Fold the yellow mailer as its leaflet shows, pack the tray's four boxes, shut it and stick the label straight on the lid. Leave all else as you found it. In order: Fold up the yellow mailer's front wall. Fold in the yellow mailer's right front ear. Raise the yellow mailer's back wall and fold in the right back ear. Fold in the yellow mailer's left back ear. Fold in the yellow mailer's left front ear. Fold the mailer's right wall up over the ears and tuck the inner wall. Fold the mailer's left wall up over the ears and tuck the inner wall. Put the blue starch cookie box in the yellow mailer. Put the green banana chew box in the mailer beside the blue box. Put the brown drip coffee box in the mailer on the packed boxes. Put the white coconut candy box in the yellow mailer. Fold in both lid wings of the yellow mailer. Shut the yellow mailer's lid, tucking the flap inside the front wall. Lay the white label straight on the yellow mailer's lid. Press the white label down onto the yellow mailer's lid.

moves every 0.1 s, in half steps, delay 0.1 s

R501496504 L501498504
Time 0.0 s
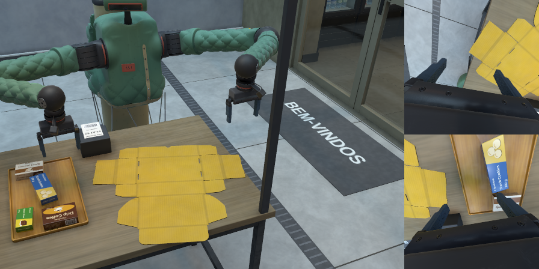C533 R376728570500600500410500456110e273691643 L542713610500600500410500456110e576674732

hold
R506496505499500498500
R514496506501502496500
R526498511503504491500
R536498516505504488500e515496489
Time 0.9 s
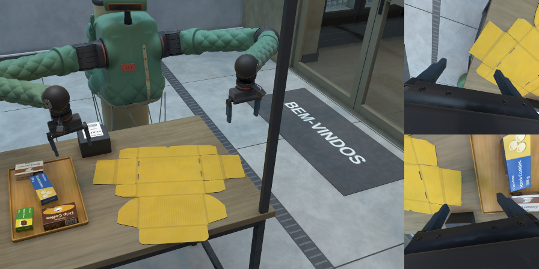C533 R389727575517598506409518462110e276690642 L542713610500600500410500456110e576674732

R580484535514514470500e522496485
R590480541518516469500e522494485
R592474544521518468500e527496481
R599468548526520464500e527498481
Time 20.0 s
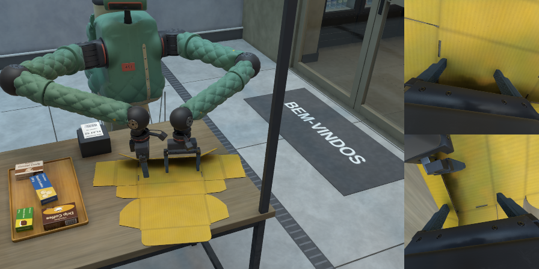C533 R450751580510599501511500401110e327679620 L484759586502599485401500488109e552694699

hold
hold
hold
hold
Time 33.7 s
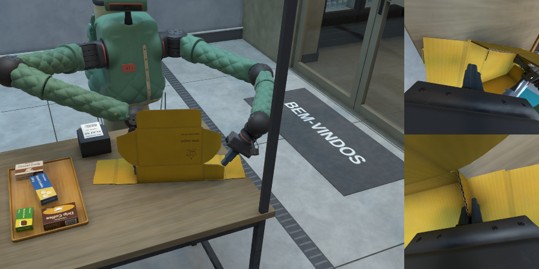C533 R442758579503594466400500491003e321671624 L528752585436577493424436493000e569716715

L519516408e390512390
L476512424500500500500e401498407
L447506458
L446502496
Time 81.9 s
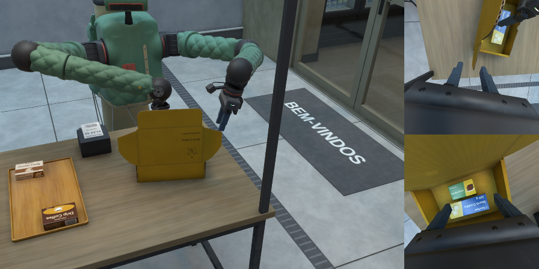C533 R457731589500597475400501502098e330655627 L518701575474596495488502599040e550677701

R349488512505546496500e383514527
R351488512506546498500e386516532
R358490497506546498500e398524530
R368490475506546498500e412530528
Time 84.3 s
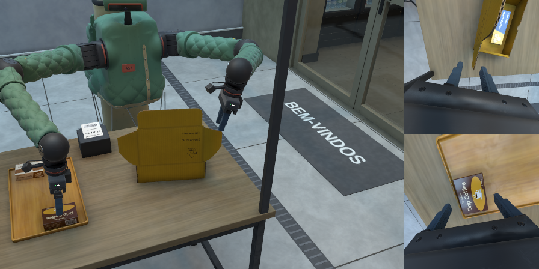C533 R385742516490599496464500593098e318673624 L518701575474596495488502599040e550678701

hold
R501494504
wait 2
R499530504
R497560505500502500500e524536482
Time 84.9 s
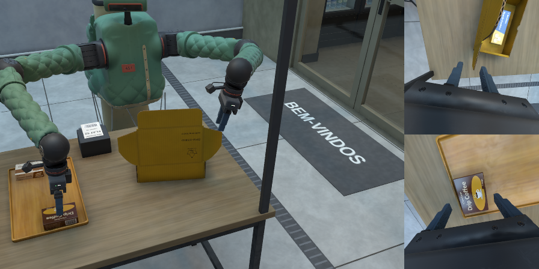C533 R385742516490599496464500593098e318674623 L518701575474596495488502599040e550677701

R497568503
R501548502
R501524504
hold
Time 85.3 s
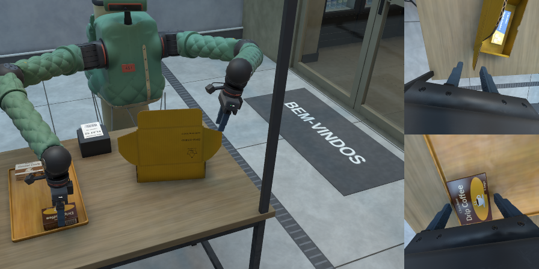C533 R385755516490599496464500593098e318678622 L518701575474596495488501599040e550677701

hold
R499496504500500500479
hold
hold
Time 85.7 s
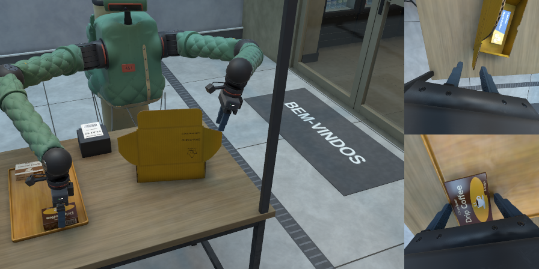C533 R385755517490599496464500593095e318679622 L518701575474596495488502599040e550677701

hold
R501494502
hold
R501494502500500500497
R501496504
hold
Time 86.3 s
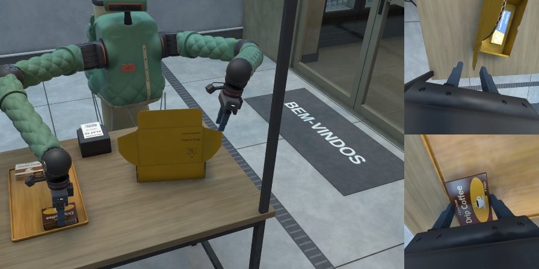C533 R385755516490599497464500593079e318679622 L518701575474596495488502599040e550677701

hold
hold
R499494503
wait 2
R499494504
hold
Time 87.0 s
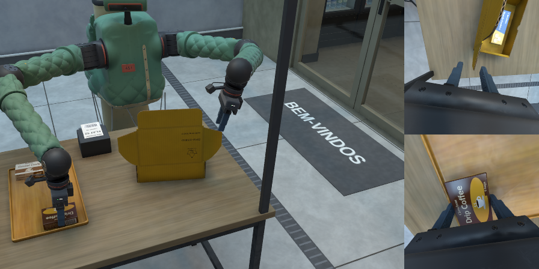C533 R385755516490599497464500593079e318679622 L518701575474596495488502599040e550677701

hold
R502458506
R504420513500496500500e517478501
R509394543500486500500e495460512
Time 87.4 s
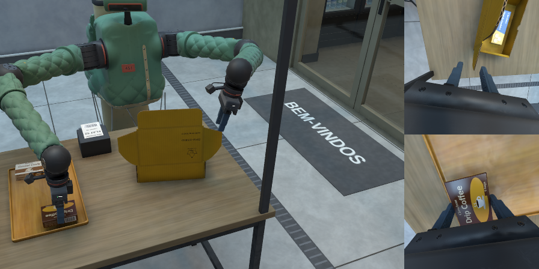C533 R385748517490599497463500593079e317675624 L518701575474596495488501599040e550677701

R516394577498476501500e473460519
R521422607500464500500e455470525
R527452626500452500500e446482528
R529474638501446502500e443496526
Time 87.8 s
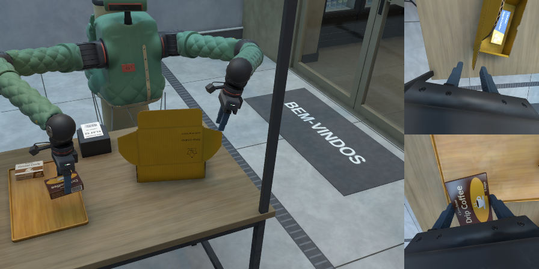C533 R389732537492599493442501581079e304666631 L518701576474596495488502599040e550677701

R533480643503444501500e449500525
R540484645503444501500e460500521
R549484640502446499500e475500514
R564488637502446499500e495498504
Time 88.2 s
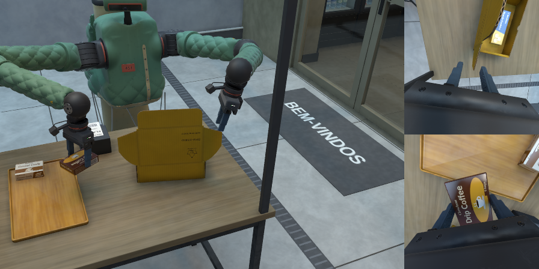C533 R397729566494599490415500552079e292665638 L518701575474596495488502599040e550678701

R576494627502448499500e517494493
R590498612502448499500e540490481
R601500592502452499500e560488472
R603502560502466499500e581486464
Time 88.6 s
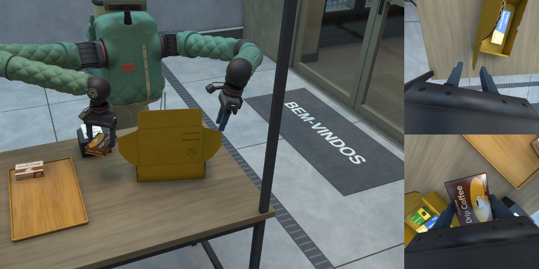C533 R414728588498599489402500519079e296662637 L518701575474596495488502599040e550678701

R606504536502478499500e596488459
R606504517500486500500e604490458
R608506510500488500500e609494461
R611504507500488500500e612500462
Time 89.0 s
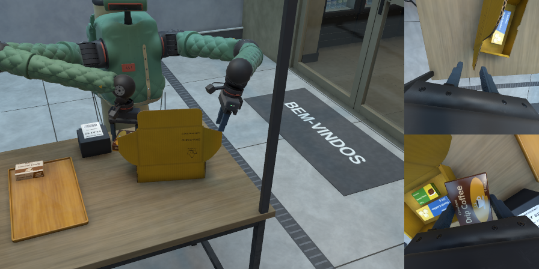C533 R436730593499599489400500506079e315659630 L518701575474596495488502599040e550677701

R608504503500488500500e611502467
R609504505500486500500e612504471
R609502505499486498500e612508475
R611504505499486498500e617512478
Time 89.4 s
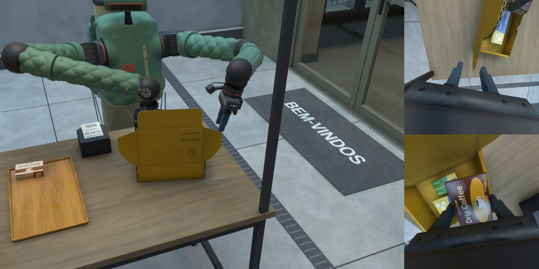C533 R459731593500599490400499496079e336657625 L518701575474596495488502599040e550677701

R611504505499488498500e616514482
R611504505499488498500e617516486
R604504505498488501500e612520490
R562500503498492501500e573518493
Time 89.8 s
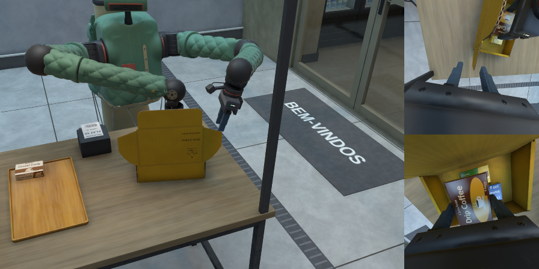C533 R482733594501599490401500488079e358658623 L518701575474596495488502599040e550677701

R524498503
hold
R496494501499500498500
hold
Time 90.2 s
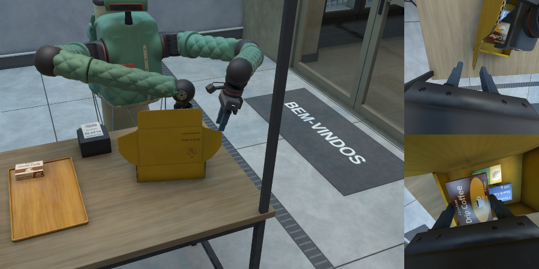C533 R485733594501599489401500486079e361658623 L518701575474596495488502599040e550677701

R499498503
R498512501
R497538499
R497556497
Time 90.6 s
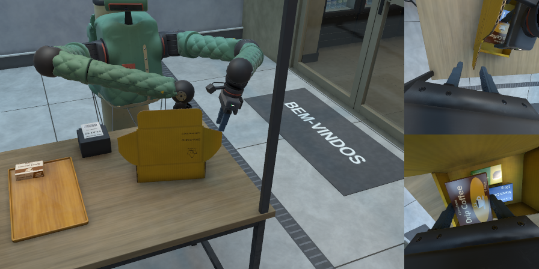C533 R485737594501599489401500486079e360660622 L518701575474596495488502599040e550677701

R499558496e521538487
R499548498
R500530500500500500500
R499516503500500500517
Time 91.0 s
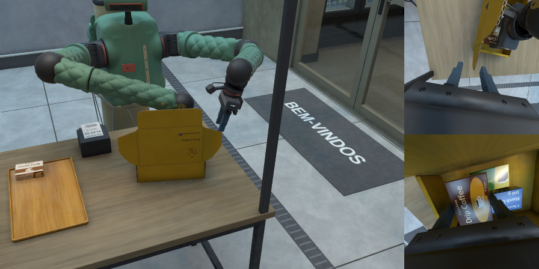C533 R485747592501599489401500486079e361665620 L518701575474596495488502599040e550677701

hold
hold
hold
hold
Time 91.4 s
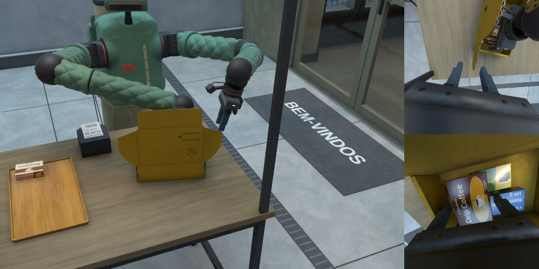C533 R484748593501599489401500486096e361666620 L518701575474596495488502599040e550677701

hold
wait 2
R498498501
hold
hold
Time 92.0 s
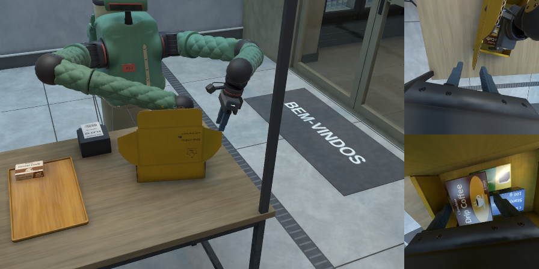C533 R484749592501599489401500486096e361666620 L518701575474596495488502599040e550677701

hold
R501450508
R491408511500496500492e497472509
R454406508500482500500e459472509
R410438501500466500500e417494503
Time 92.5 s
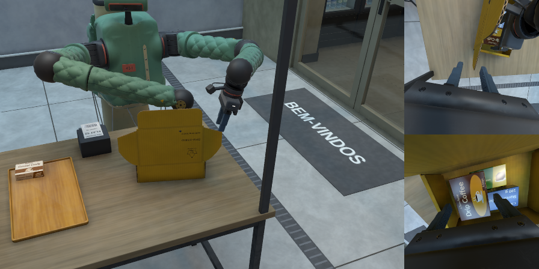C533 R483737593502599489401500484088e356660622 L518701575474596495488502599040e550677701

R371466491500454500500e379516503
R353482486502446499500e361532506
R345488486502440499500e356538514
R343488489500438500500e358542522
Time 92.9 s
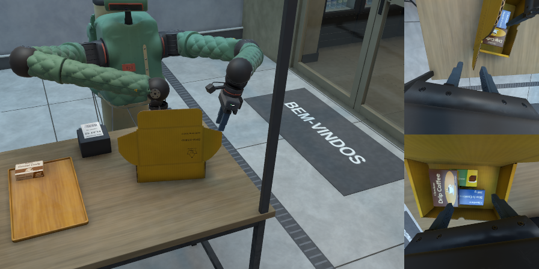C533 R456731591506599491413500451088e325663625 L518701575474596495488502599040e550677701

R343488489501440502500e362546529
R343490487501440502500e369550535
R345496486501442502500e379554541
R344500484500444500500e383556548
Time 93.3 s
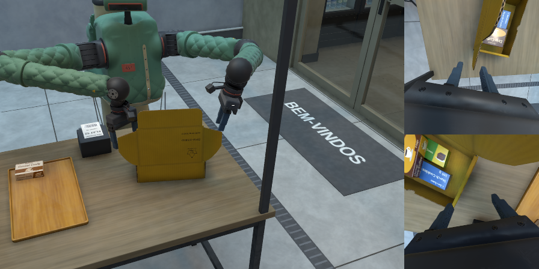C533 R423729588509599494443500418088e294672634 L518701575474596495488502599040e550677701

R345504482501446502500e391550553
R345504482501446502500e404550554
R343506481501444502500e406552559
R345506482500446500500e419550557
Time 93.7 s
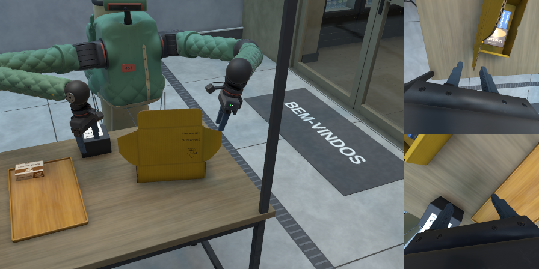C533 R390731584511599498479501402088e270683648 L518701575474596495488502599040e550677701

R350508483498446501500e430548556
R354512481498448501500e439546553
R376520485501460502500e453536544
R393528488501472502500
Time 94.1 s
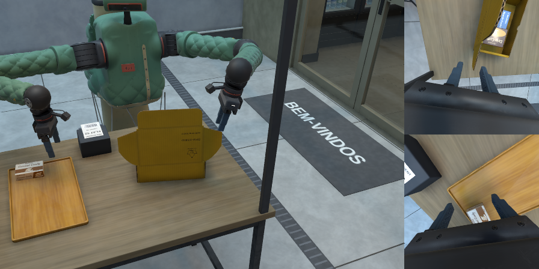C533 R358734580511599502516500401088e254693661 L518701575474596495488502599040e550678701

R411534490501480502500
R420534492498484501500
R450520495498490501500
hold
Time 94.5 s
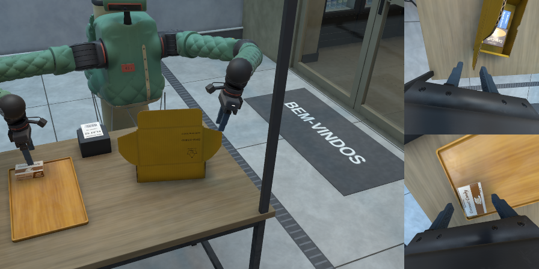C533 R340741577511599503530500405088e248699668 L518701575474596495488502599040e550678701

hold
hold
hold
hold
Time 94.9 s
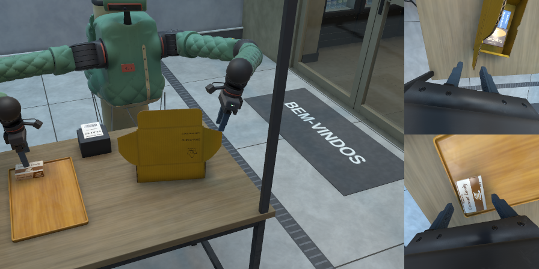C533 R339741577510599503531500405088e248699668 L518701575474596495488502599040e550678701

L497494505
hold
R503496503
hold
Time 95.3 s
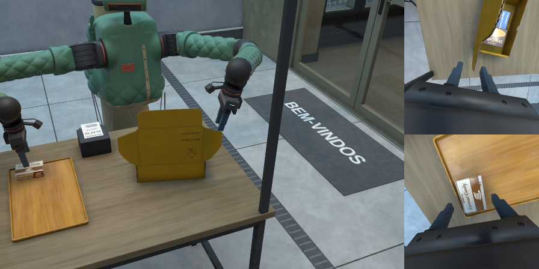C533 R339741577510599503531500405088e248699668 L517701575474596495488502599040e550678701

hold
hold
R503530503
R505562503
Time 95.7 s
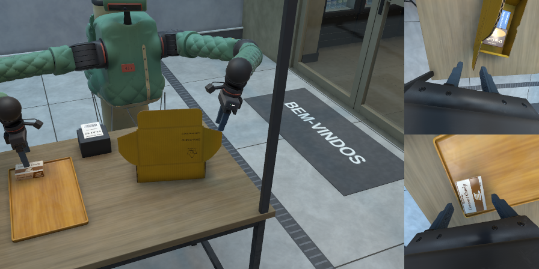C533 R340742577510599503531500405088e248699668 L517701575474596495488502599040e550678701

R503568503
R503550503
R501526504
hold
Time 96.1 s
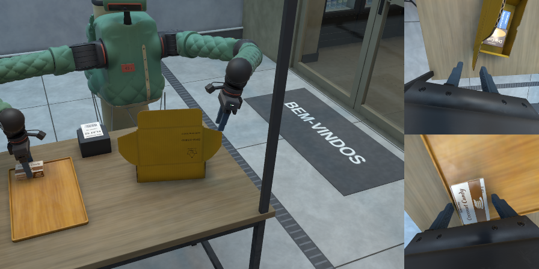C533 R340755577510599503531500405088e248702668 L517701575474596495488502599040e550678701

hold
R501494502500500500479
hold
hold
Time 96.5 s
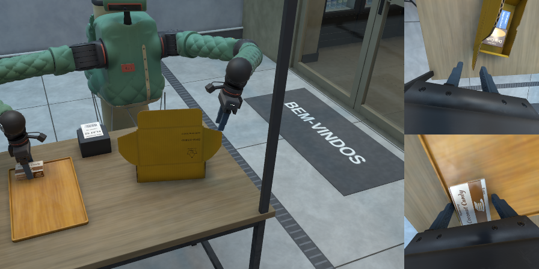C533 R340755577510599503531500405088e248702668 L517701575474596495488502599040e550678701

hold
hold
hold
R505456503500502500497
R518418505500508500500e515474483
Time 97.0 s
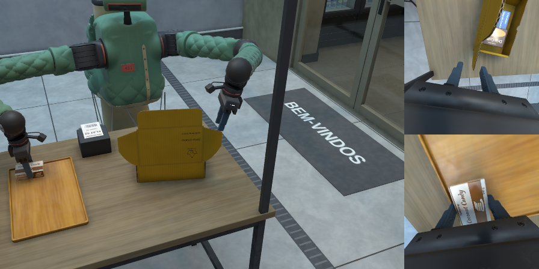C533 R340755577510599504531500405070e248701668 L517701575474596495488502599040e550678701

R556394510500526500500
R593400515500546500500
R617428518501562502500
R626458519500572500500e564454436
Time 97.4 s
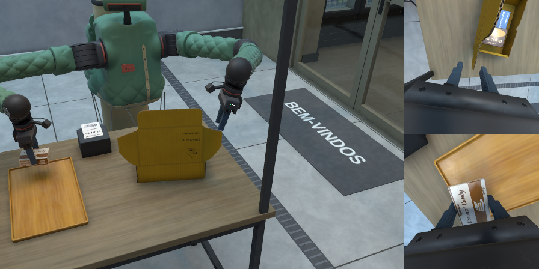C533 R354735579511599501507500400069e255693660 L518701576474596495488502599040e550678701

R628480520500574500500e568452436
R633484521500574500500e581452430
R635486522500576500500e589452430
R636486520500576500500e597454429
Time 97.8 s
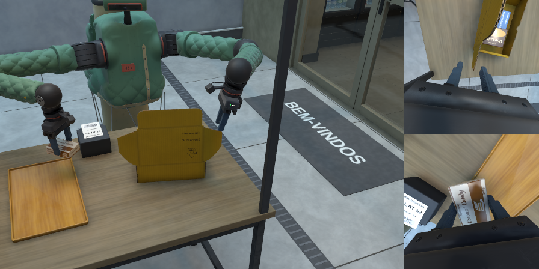C533 R381732583509600496455500411069e269683648 L517701575474596495488502599040e550678701

R637484522500576500500e606452431
R634486520499574498500e614452435
R632488519499572498500e621454438
R634492518499568498500e631456442
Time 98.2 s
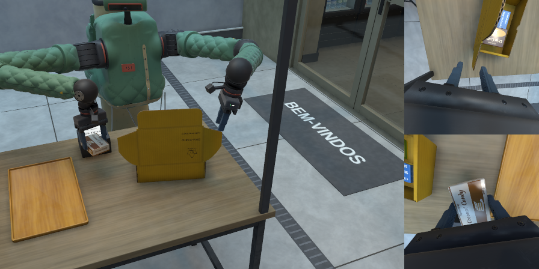C533 R409730586505599491415500447069e291672636 L517701575474596495488502599040e550677701

R626498514500548500500e627464449
R616502509500528500500e620480456
R616506507499518498500e619488458
R613510506497514499500e620494462
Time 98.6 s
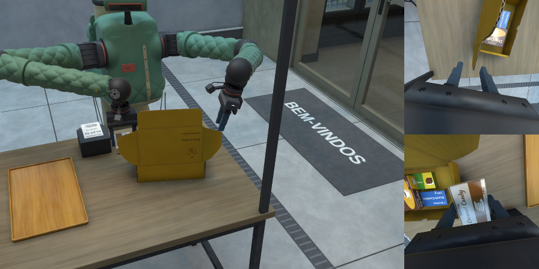C533 R435731589502600491403500476069e315665627 L518701575474596495488502599040e550677701

R613510506498514501500e624496467
R607510506500514500500e617502473
R569504505
R524498503499504498500
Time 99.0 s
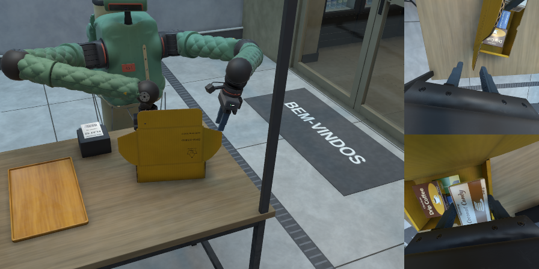C533 R458734589501600490401500486069e335663623 L518701575474596495488502599040e550677701

R499494503
hold
R499502503
R502538499
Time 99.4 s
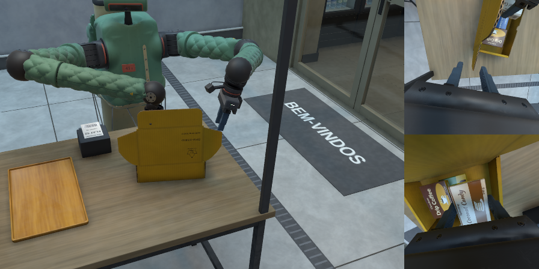C533 R459733590502599490401500487069e335664623 L517700576474596495488502599040e550677701

R504572499e520540483
R502570499e520536485 L501498502
R501546502500500500517
R499520503
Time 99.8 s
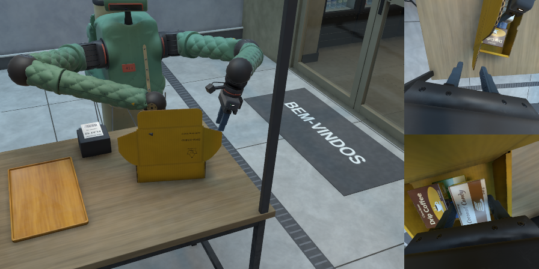C533 R459746589502600490401500487069e336669621 L518701575474596495488501599040e550677701

hold
hold
hold
hold
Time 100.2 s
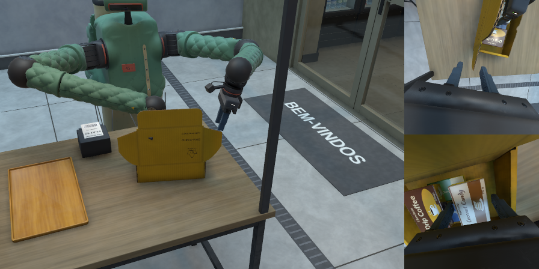C533 R459748589502599490401500487086e336670621 L517701576474596495488502599040e550677701

hold
hold
R501458508 L501496550
R499422515 L502496598
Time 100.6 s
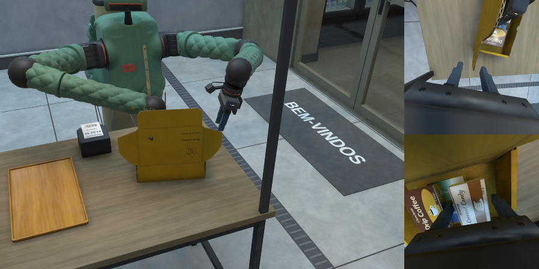C533 R459746589502600490401500487086e336669621 L517701578474597495488501599040e553678703

R500412532496500499500e501468510 L508494623e585516576
R496426547494500500500e497468511 L504494625e574512575
R490452566492500501500e493474511 L501496621e565514574
R486474582491500499500e490482509 L500498618e561518573
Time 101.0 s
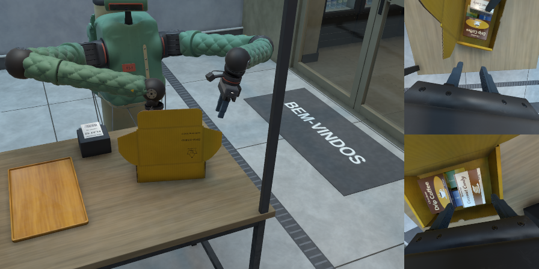C533 R458731598502599486401500487086e332661624 L518701603475597494487502599040e571679722

R487482592489498499500e490482509 L501498617e557516574
R489484590489498499500e494482508 L502496611e550516570
R493488559 L500496573e527512540
hold
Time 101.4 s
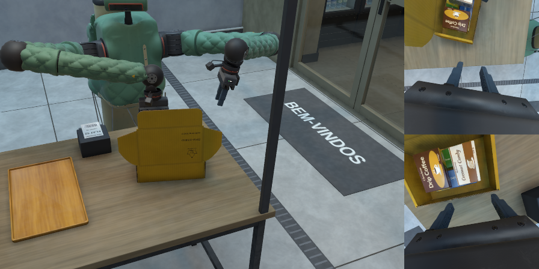C533 R456728615503598479401500486086e329656627 L518700624474596494487502599040e581681738

R497500499 L497500503
hold
hold
hold
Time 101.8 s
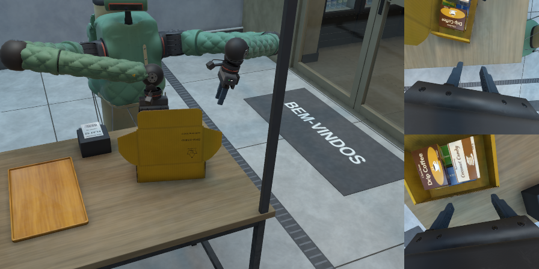C533 R456729614503598480401500486086e329656627 L518701623474596495488502599040e582681738

R497494505 L497492505
R497494505
hold
hold
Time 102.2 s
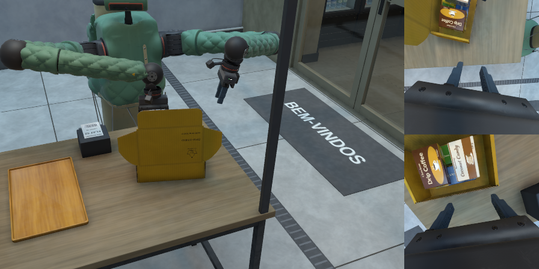C533 R455728615503598480401500486086e329656627 L518700624474596495488502599040e582681738

hold
hold
B500502497
B499509489
L499496503 B498520476
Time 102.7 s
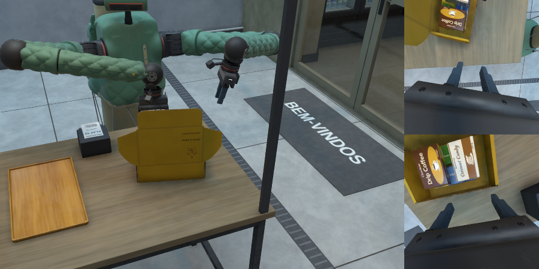C533 R455728615503598480401500486086e328656629 L518700623474596495488502599040e582681737

B497530463
B497540452
B496549441
B496556433
